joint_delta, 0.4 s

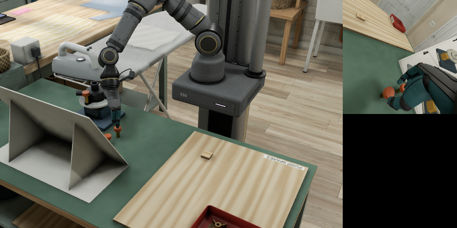R joints 70 42 47 104 10 33 -81, 481 -139 66, 0 0 -100, 78 62 0, 21, tips 12 16 104, 13 63 105, 5 37 62. Torso joints 576. Base. Camera 1377 570 811, -74 -41 -53, -49 87 1

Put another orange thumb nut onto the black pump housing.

R495512494497495495496499t500500500i500500500m500500499 B500500500
